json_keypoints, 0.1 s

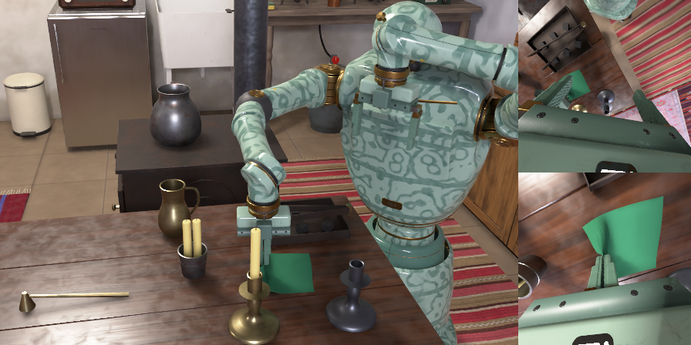R 665 -112 42, -1 2 -100, -59 81 2, 2. L 457 46 301, 0 0 -100, 0 100 0, 110. Camera 1513 426 776, -74 -49 -46, -56 83 2
{"right": {"points": [666.1, -114.5, 162.4, 671.9, -120.9, 42.2, 658.7, -102.8, 42.7]}, "left": {"points": [456.9, 45.3, 420.5, 456.7, 110.5, 300.6, 457.0, -19.5, 300.4]}}

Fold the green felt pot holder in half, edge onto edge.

{"right": {"points": [653.1, -96.8, 182.2, 659.2, -104.7, 62.1, 645.7, -86.2, 62.4]}, "left": {"points": [457.3, 45.1, 420.0, 457.0, 110.4, 300.2, 457.3, -19.6, 299.9]}}
